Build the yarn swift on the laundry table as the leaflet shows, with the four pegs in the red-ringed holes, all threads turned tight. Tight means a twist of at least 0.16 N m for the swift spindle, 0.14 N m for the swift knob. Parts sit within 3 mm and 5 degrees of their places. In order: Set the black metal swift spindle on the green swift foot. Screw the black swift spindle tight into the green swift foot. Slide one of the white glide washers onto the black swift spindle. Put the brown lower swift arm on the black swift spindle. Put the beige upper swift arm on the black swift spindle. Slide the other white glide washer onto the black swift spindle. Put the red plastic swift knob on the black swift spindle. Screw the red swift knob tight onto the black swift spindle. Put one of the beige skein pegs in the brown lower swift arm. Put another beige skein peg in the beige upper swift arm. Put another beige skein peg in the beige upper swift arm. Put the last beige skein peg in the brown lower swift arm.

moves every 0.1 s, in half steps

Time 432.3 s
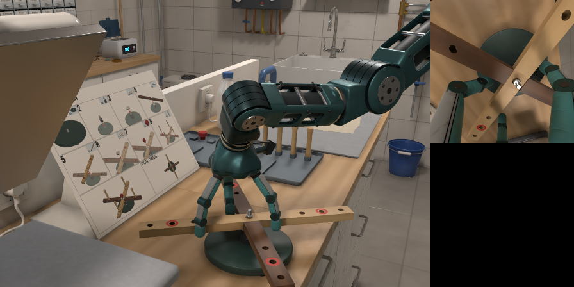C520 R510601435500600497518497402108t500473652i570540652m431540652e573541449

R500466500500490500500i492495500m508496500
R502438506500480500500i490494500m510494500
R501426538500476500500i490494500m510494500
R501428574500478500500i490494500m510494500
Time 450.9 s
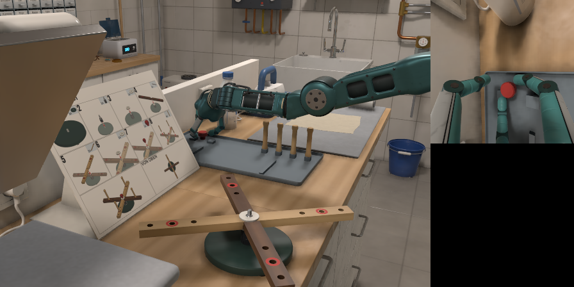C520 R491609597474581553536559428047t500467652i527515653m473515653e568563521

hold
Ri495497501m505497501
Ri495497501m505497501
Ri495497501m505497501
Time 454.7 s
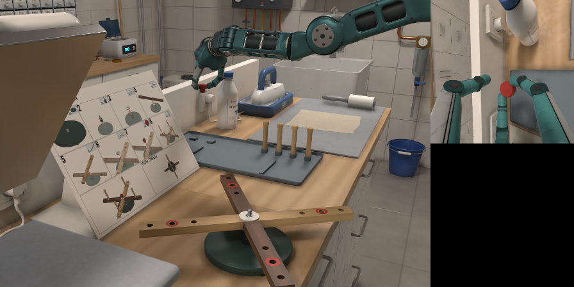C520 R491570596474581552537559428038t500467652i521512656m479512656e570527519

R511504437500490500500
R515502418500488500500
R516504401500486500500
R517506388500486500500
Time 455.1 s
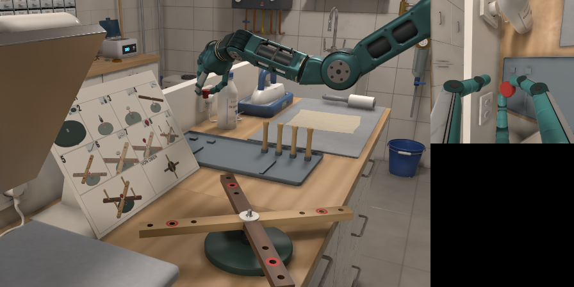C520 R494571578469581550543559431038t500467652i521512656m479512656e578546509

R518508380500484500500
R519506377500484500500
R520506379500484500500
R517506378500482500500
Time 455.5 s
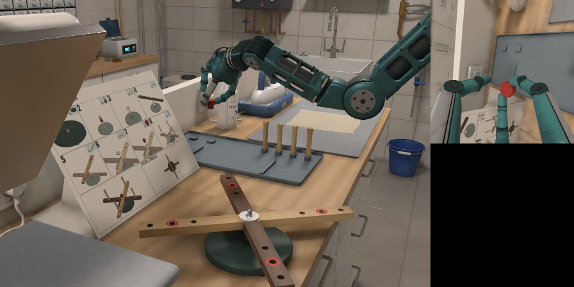C520 R498572552463581546551559437037t500467652i521512656m479512656e588559496

R517508378500482500500
R518508380499484498500
R517508378499484498500
R517506378500484500500
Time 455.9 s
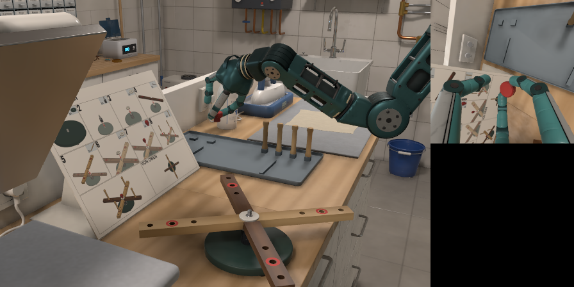C520 R502574526457581541559559444037t500467652i521512656m479512656e597566485

R517506378500484500500
R517506378499482498500
R517508378499482498500
R519508377498484501500
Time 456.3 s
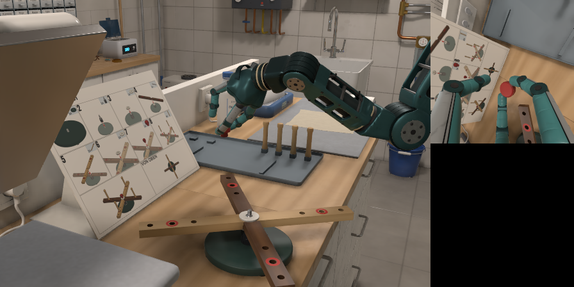C520 R507575499453581535565559453038t500467652i521512656m479512656e604569477

R517506378498484501500
R517506378499482498500
R517508378499482498500
R517508378500482500500
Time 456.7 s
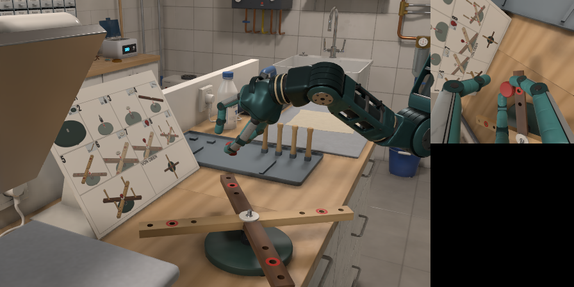C520 R511577472448581529571559461038t500467652i521512656m479512656e608570470

R518508382500484500500
R517506388499484498500
R516506398499486498500
R513506412498488501500
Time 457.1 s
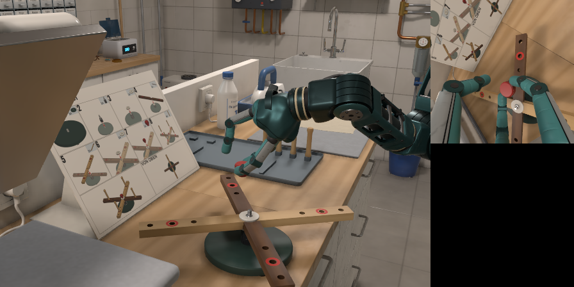C520 R515578448446581523575559470038t500467652i521512656m479512656e609569463

R511504426498488501500
R507502442499490498500
R506502458499494498500
R504502478
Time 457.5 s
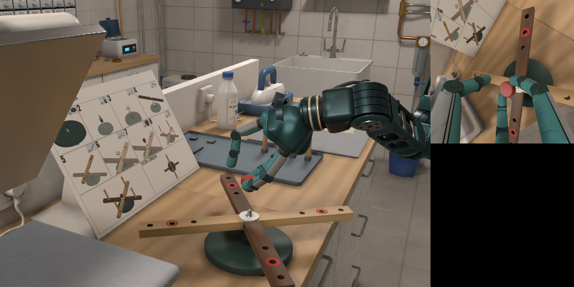C520 R517579435444581519577559475038t500467652i521512656m479512656e609568458

hold
hold
hold
hold
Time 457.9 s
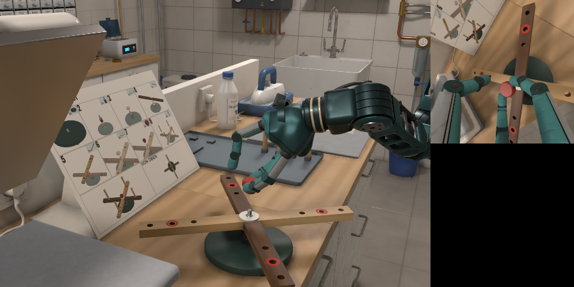C520 R517579434444581519577559475038t500467652i521512656m479512656e609568458

R500500500
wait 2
R502514499501498504500
R502530499501498509500
R503538501
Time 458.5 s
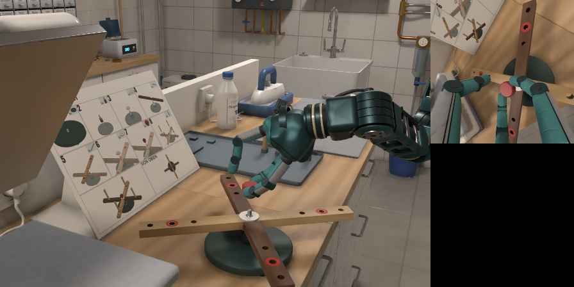C520 R517582433442579519575561475038t500467652i521512656m479512656e611569459

R503536501501500504500
R502532499
R500524500
R500512500
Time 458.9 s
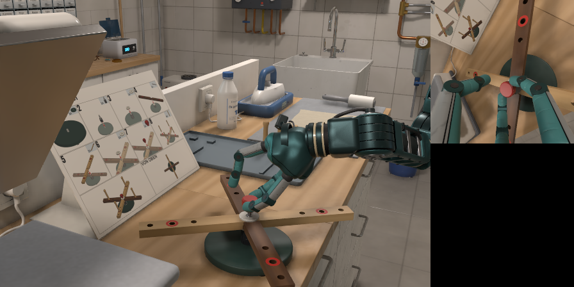C520 R517589433440578519574563476038t500467652i521512656m479512656e613570461

hold
hold
R500500500500508500500
R500504500500524500500
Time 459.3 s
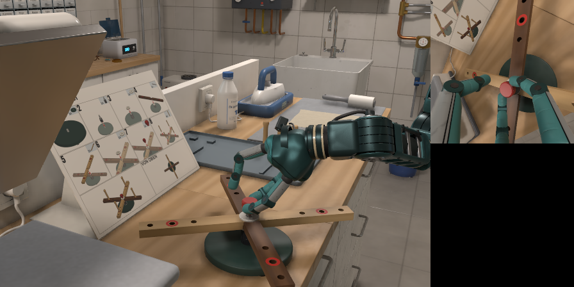C520 R517590433441578520573563474037t500467652i521512656m479512656e613569460

R499506498500536500500
R499506498500540500500
R499508498500540500500
R497506499502538499500
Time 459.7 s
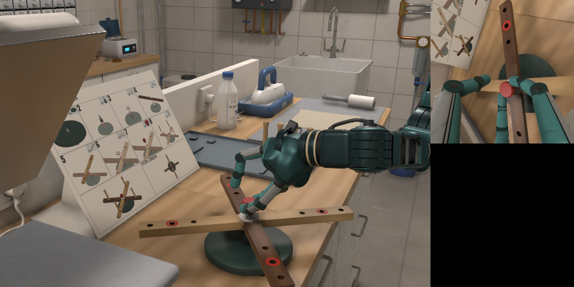C520 R517590434448577535563563455037t500467652i521512656m479512656e606564451

R497506499501538497500
R497506499499540498500
R497506499499540498500
R498504501499540498500
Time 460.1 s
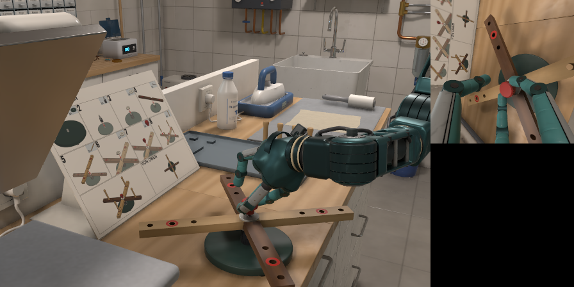C520 R517590434460578549547563439037t500467652i521512656m479512656e596554441

R498504501499530498500
R498504501499516498500
hold
hold
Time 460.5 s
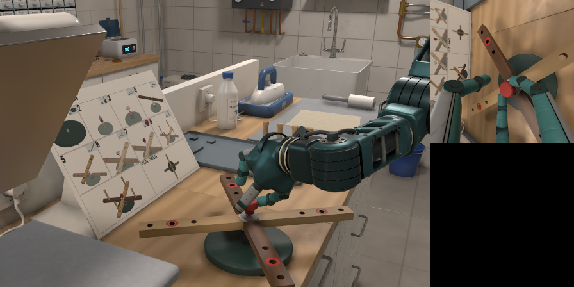C520 R518590434468578554538563432037t500467652i521512656m479512656e590546436

hold
R499506503491484487500i497498499m503498499
R499506503483468475500i499500500m501500500
R501506504476458468500t500499500i501500500m499501500
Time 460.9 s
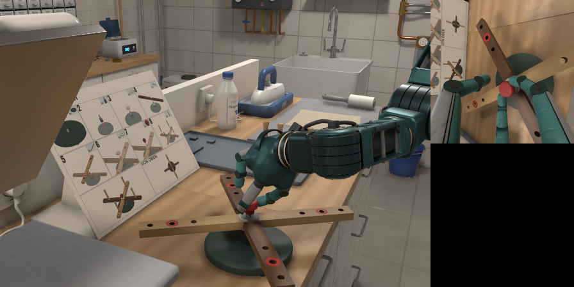C520 R517590434469584546551555433038t500467652i521512656m479512656e593551440

R501506504472454466500t500498500i502501500m499501500
R501504504471452464500t500497500i502501500m499501499
R499502503472452466500t500496500i503502500m498501499
R497500502474456469500t500493500i507504498m493504497
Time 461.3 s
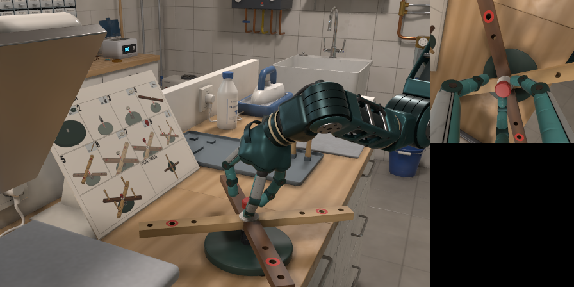C520 R518592433483597519582524448043t500464652i523513656m476514656e594558451

R497502502477462472500t500496500i508505497m492505497
R498502501480468477500t500499500i506503497m495503498
R498500501485474481500t500503500
R498500501491486489500t500504500i500500499m501500500
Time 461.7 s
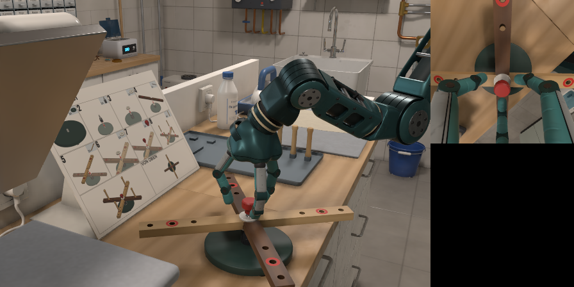C520 R518592433498600502595502469055t500461652i530517653m470517653e590557456

R500500500495496496500t500504500
Rt500504500
R500500500500500500500t500503500
Rt500502500
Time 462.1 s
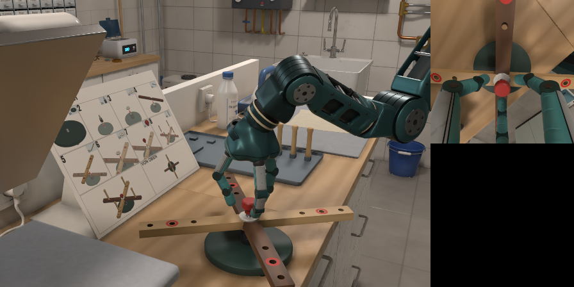C520 R518592433500600500596500471051t500466652i529517652m471517653e590557457

R500500500
hold
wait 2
R517500496
R530498494
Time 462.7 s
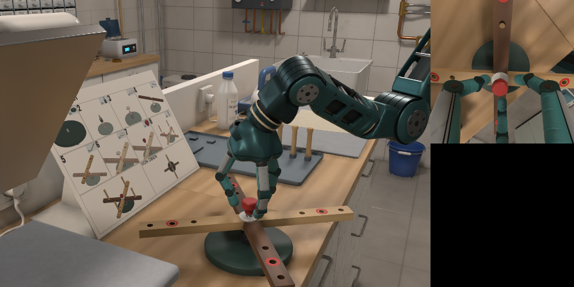C520 R520592433500600500596500471050t500466652i529517652m471517653e591558457

R532498501
R527498511
R526500514t500504499
R530502509t500507499
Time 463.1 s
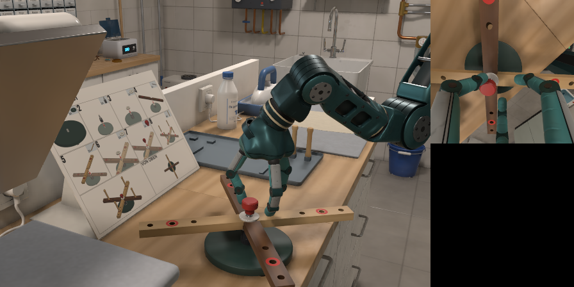C520 R525592435500600500596500471054t500461653i529517652m471517653e595561458

R531500499t500508498
R528500488t500509498
R521500477t500508498
R512500468t500507499
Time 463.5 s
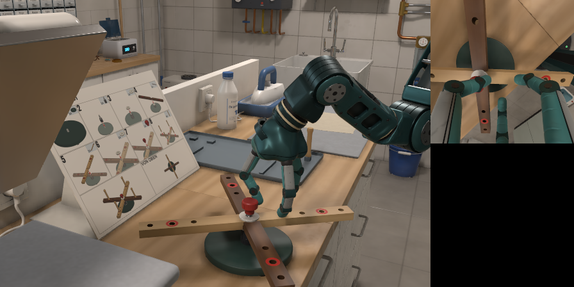C520 R530592433500600500595500470048t500470651i529517652m471517653e598563458

R501500466
R491500468t500499501
R482500476t500497501
R478500486t500495501
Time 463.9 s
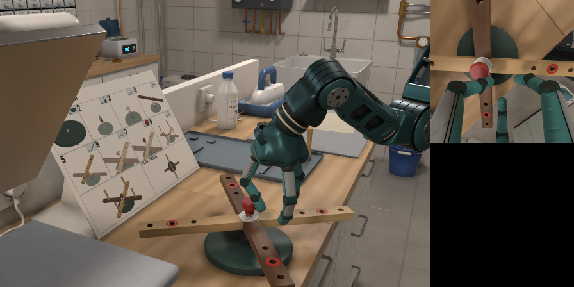C520 R529592427500600500596500471045t500474651i529517652m471517653e597561455

R475502495t500493501
R471502503t500491502
R471502514t500490503
R476502525t500488503
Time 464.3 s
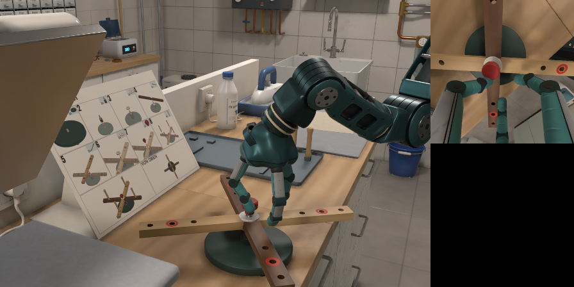C520 R524592426500600500596500471046t500473651i529517652m471517653e593558454

R486502533t500488503
R497502543t500490502
R509502539
R518502527t500501500
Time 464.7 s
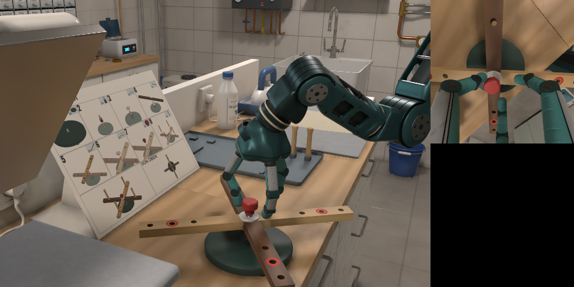C520 R523592434500600500596500471055t500460654i529517652m471517653e593560457

R523500513t500503499
R525500505t500504499
R525500498t500506499
R525502491t500508499
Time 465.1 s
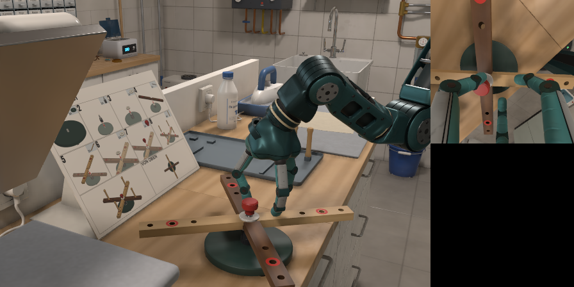C520 R528592435500600500595500470055t500459654i529517652m471517653e597562459

R522500478t500509498
R515500468t500510498
R503500462t500508498
R491498461
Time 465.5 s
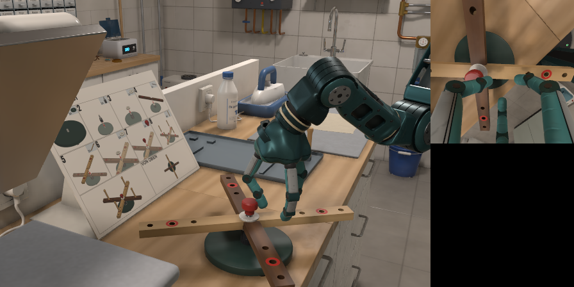C520 R531592430500600500595500470047t500472651i529517652m471517653e598562457

R481502472
R474502483t500497501
R473500496t500495502
R473498506t500493502
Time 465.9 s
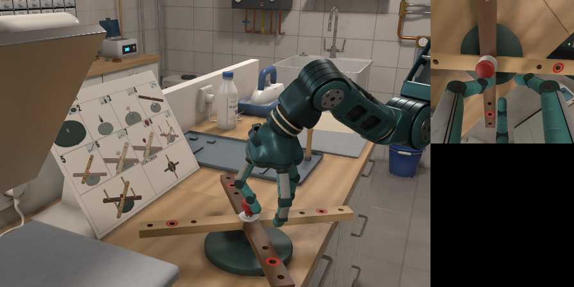C520 R526592426500600500596500471045t500475650i529517652m471517653e595560454

R474500515t500491503
R476502525t500488503
R483502535t500487503
R494502542t500488502
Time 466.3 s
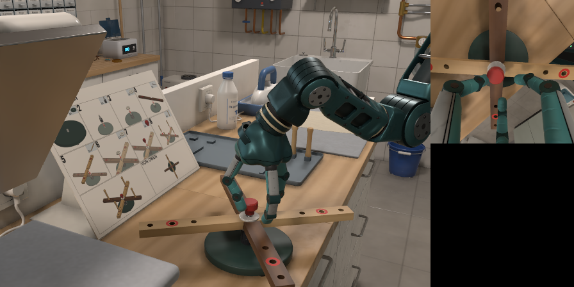C520 R522592429500600500596500472053t500463653i529517652m471517653e592558455

R509504542
R518502531
R524498515t500502500
R527500504t500505499
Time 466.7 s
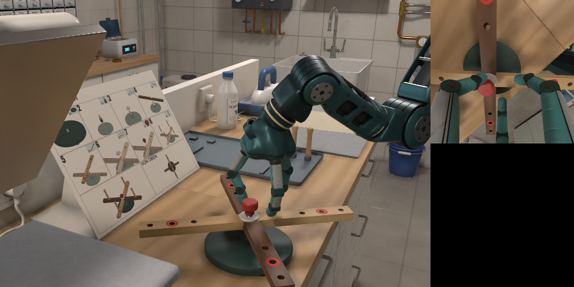C520 R526592435500600500596500471055t500460654i529517652m471517653e595561458

R524502496t500507499
R524502489t500508499
R521500477t500509498
R515500468t500509498
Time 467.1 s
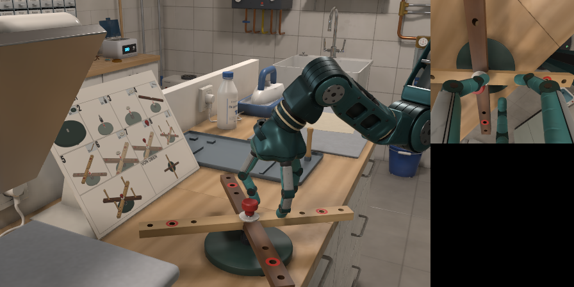C520 R530593434500600501595500469051t500466652i529517652m471517653e598563458

R503500462t500507499
R491500461
R481502472t500499501
R476500485t500497501
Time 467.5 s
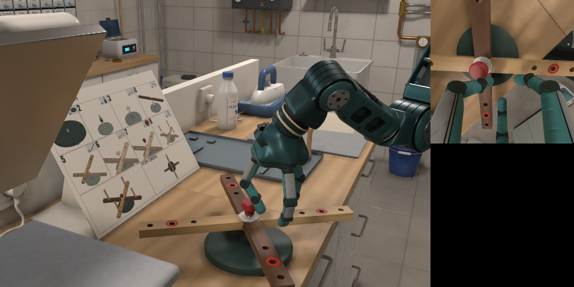C520 R529593426500600501596500471046t500474651i529517652m471517653e597561455

R474500498t500495501
R473500506t500493501
R474500515t500491502
R472500526t500489503
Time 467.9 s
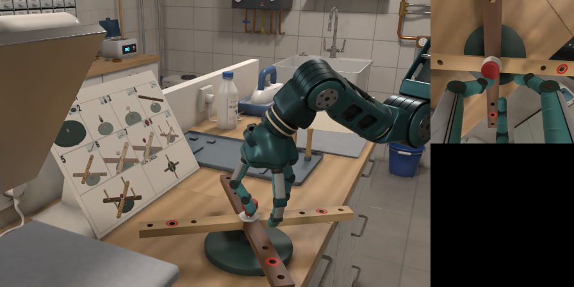C520 R524592426500600500596500472046t500473651i529517652m471517653e593559454

R467500541t500488503
R464498550t500489502
R478496536
R492496510t500502500
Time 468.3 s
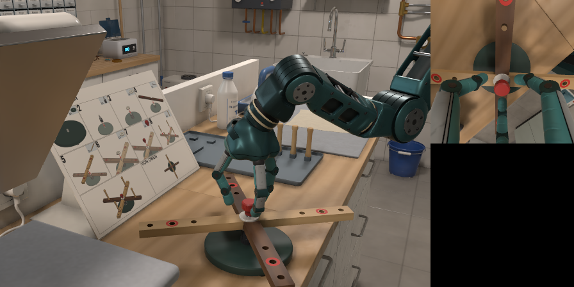C520 R518592434500600500596500471054t500461653i529517652m471517653e590557457

Rt500505499
R501500494
hold
hold
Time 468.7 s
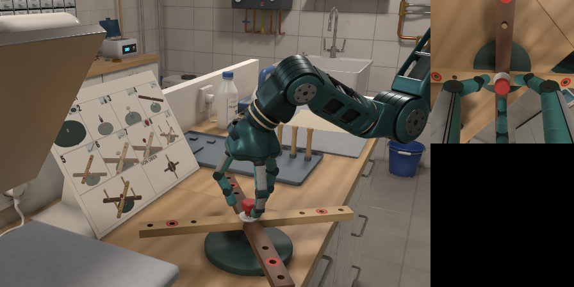C520 R518592433500600500596500471051t500466652i529517652m471517653e590557456

hold
hold
hold
hold
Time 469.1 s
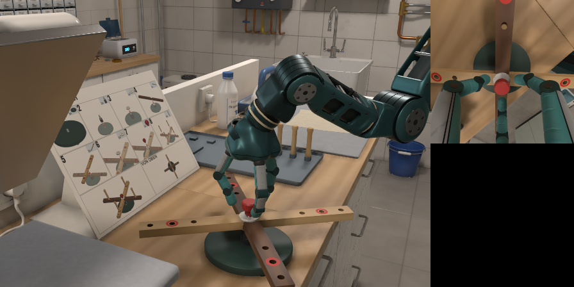C520 R518592433500600500596500471051t500466652i529517652m471517653e590557456

R502500499
hold
R500500500
hold
R502500499
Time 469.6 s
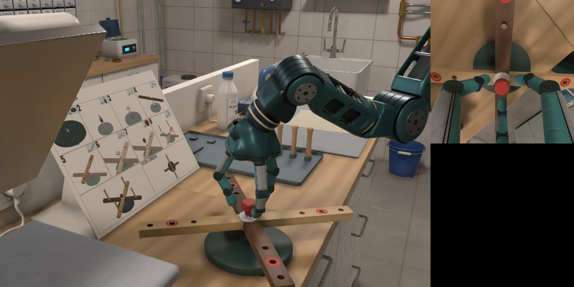C520 R518592433500600500596500471051t500466652i529517652m471517653e590557456

R514502496
R527504494
R530502502
R528502513t500501500
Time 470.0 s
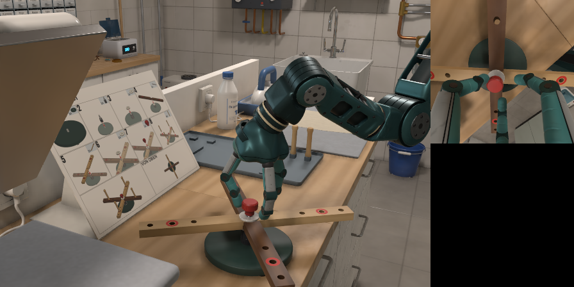C520 R522592432499600500596500471053t500463653i529517652m471517653e593559457

R529502514
R531502511t500507499
R531502499t500509498
R529502486t500510498
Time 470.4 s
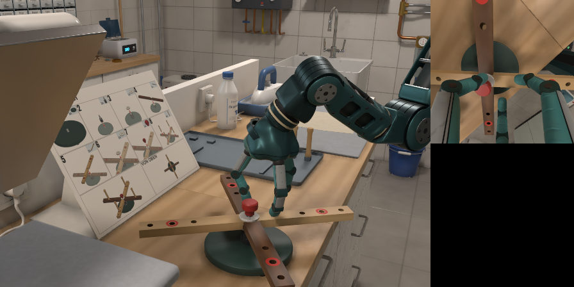C520 R527593435500600500595500470053t500462653i529517652m471517653e597562459

R521500474t500510498
R511500469
R501500466
R492500469
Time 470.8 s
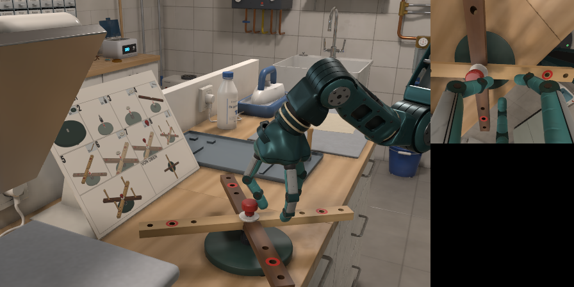C520 R531593430500600500595500470046t500473651i529517652m471517653e598562457

R484500477t500497501
R478500486t500496501
R475500495t500495501
R473500503t500493502
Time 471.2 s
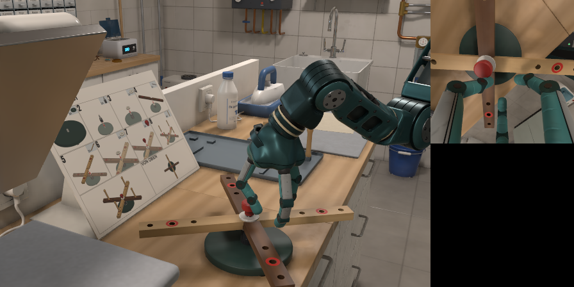C520 R527593426500600500596500471046t500474651i529517652m471517653e595560454

R474502515t500491502
R475502524t500490503
R486502533t500489502
R496502541t500491502
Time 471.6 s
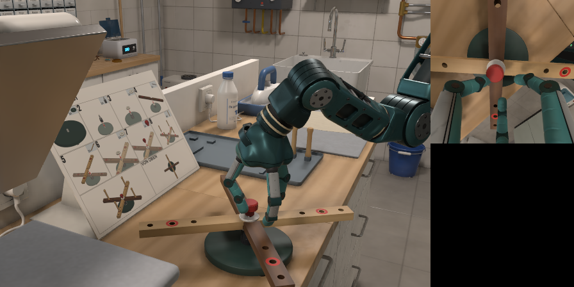C520 R522593428500600500596500472051t500465653i529517652m471517653e593559455

R509502539
R519502528t500501500
R524500515t500504499
R526500507t500505499
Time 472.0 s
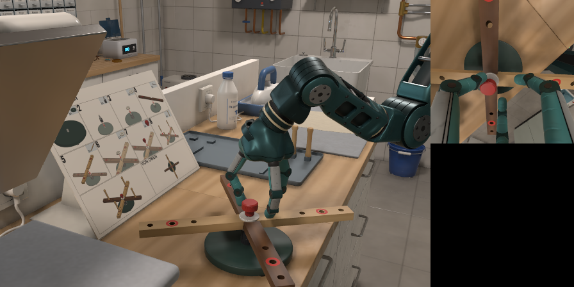C520 R525593435500600500596500471055t500459654i529517652m471517653e595561458

R527500497t500507499
R526502488t500509499
R522500478t500510498
R515500466t500511498
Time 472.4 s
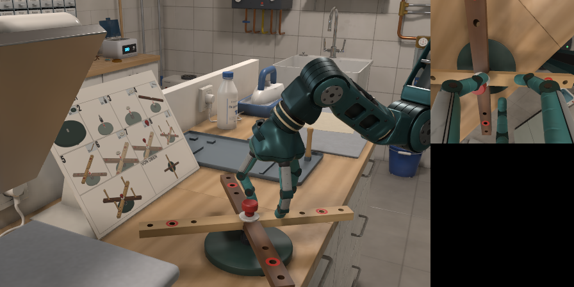C520 R530593434500600501595500469052t500464653i529517652m471517653e598563458

R504500459t500508498
R491500461
R481502474t500499500
R477500487t500497501
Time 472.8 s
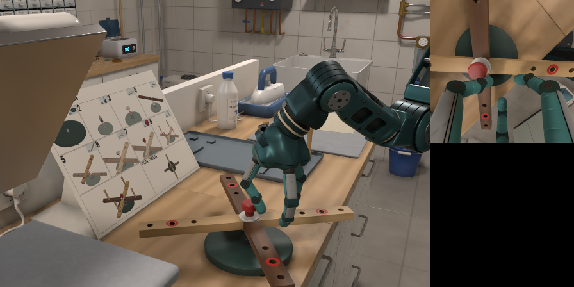C520 R529593427500600501596500471046t500473651i529517652m471517653e597561455

R476498497t500495501
R474500505t500494502
R474500512t500492502
R475500524t500490503
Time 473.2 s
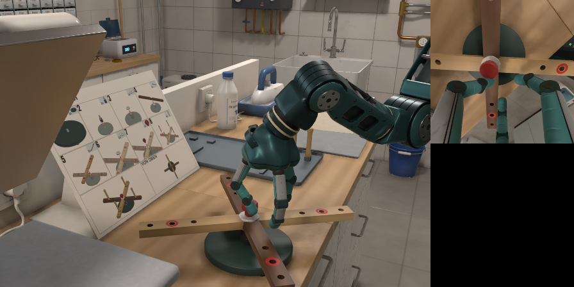C520 R525593426500600500596500471046t500473651i529517652m471517653e593559454

R484502534t500489503
R496502541t500490502
R511504538t500495501
R520502530t500501500
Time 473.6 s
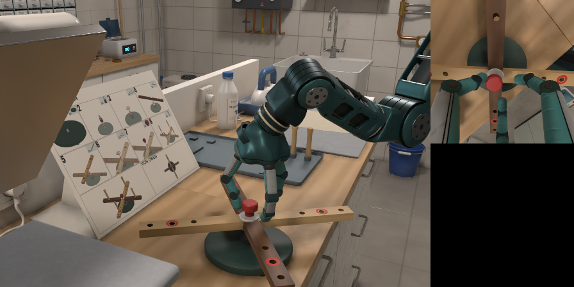C520 R522593432500600500596500471055t500460654i529517652m471517653e593560457

R525500519t500503499
R528500510t500505499
R528500498t500506499
R526500488t500507499
